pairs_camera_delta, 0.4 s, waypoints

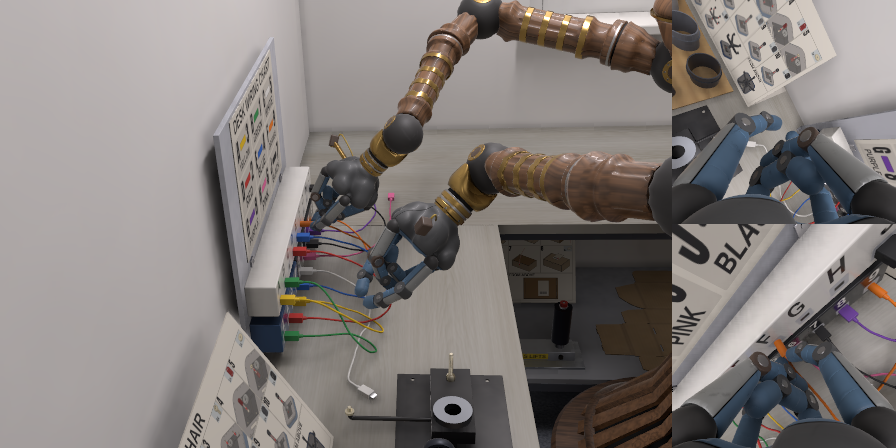R -49 -8 1694, -66 62 42, 75 61 27, 0, tips 0 27 137, 10 8 175, 0 -26 93, -10 8 175. L 53 113 1261, -69 71 10, -64 -54 -55, 0, tips 0 -27 137, 17 0 179, 0 26 93, -17 0 179. Base. Camera 962, -6 -87 -49

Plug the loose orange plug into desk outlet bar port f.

R: position x=-5 y=+0 z=+2 rotation rx=+0.0 ry=-0.1 rz=+0.5 thumb thumb_x=+0 thumb_y=+8 thumb_z=-16 index index_x=-21 index_y=-7 index_z=-13 middle middle_x=+0 middle_y=+1 middle_z=+17 ring ring_x=+20 ring_y=-8 ring_z=-13 | L: position x=+0 y=+0 z=+0 rotation rx=-0.1 ry=+0.0 rz=+0.0 thumb thumb_x=+0 thumb_y=-7 thumb_z=-15 index index_x=+1 index_y=+0 index_z=-1 middle middle_x=+0 middle_y=-2 middle_z=+15 ring ring_x=+0 ring_y=+0 ring_z=+0
